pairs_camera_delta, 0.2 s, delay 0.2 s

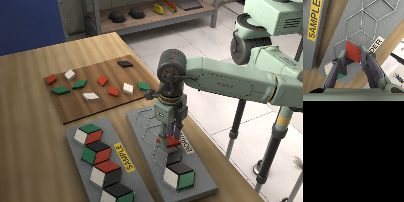R 52 107 872, 1 77 64, 64 -49 59, 37. Camera 712, 0 -78 -63

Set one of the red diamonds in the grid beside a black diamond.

position x=+1 y=+6 z=+3 rotation rx=-0.5 ry=+0.5 rz=+0.8 grip=-37
